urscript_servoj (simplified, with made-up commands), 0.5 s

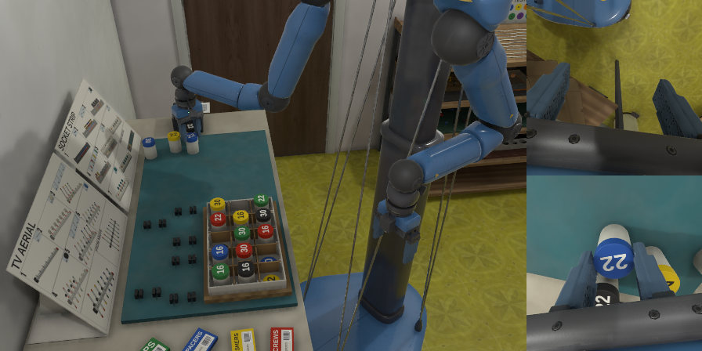R joints 60 13 84 0 -98 34, 302 -594 84, 0 0 -100, 100 -6 0, 43. L joints -3 -45 138 0 -93 0, 169 211 117, 0 0 -100, 5 100 0, 94. Torso joints 831. Base. Camera 925 743 1042, -45 -65 -62, -81 59 -3
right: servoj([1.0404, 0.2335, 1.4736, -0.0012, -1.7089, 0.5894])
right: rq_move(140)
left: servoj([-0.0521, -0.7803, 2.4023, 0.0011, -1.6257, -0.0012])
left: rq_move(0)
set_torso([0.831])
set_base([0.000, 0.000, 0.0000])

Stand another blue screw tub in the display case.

right: servoj([1.0379, 0.2498, 1.6332, -0.0021, -1.8832, 0.5179])
right: rq_move(169)
set_base([0.000, 0.000, -0.0001])
